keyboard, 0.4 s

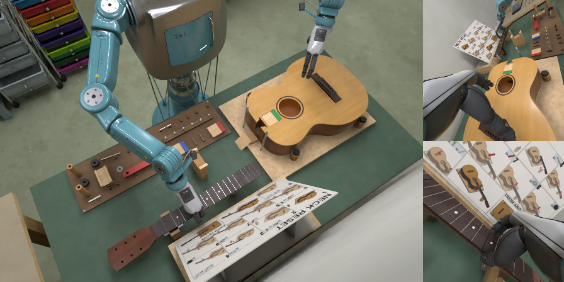R -56 990 249, -1 100 -1, 52 0 -85, 44, tips 14 16 124, 24 75 125, 7 75 125. L 352 860 752, 0 100 0, 23 0 97, 96, tips 15 12 123, 21 -106 124, 4 -106 125. Base. Camera 1089, 0 89 45, 100 0 0

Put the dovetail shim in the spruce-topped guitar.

R> f17 s1 e1 x15
